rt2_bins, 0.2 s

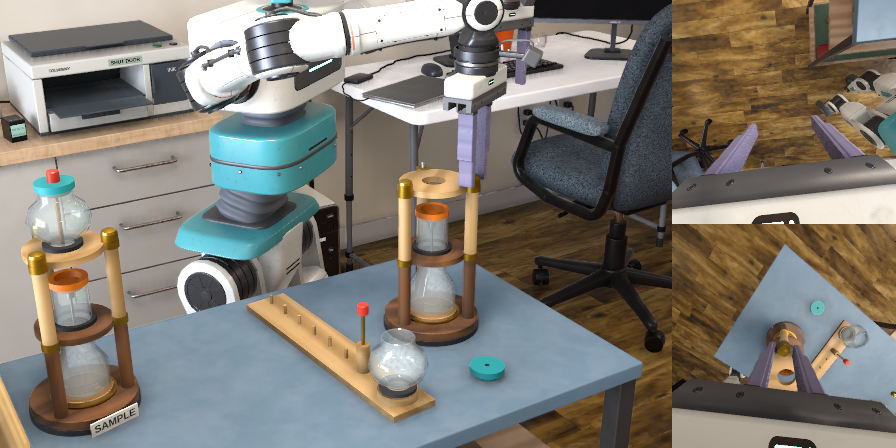R 537 -257 274, 0 0 -100, -13 -99 0, 32. L 400 381 258, 0 1 -100, -54 -84 0, 100. Base. Camera 950 -1609 779, -40 83 -39, 90 43 -2

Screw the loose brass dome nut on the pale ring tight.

0 128 128 128 128 128 128 254 128 128 128 128 128 128 57 128 128 128
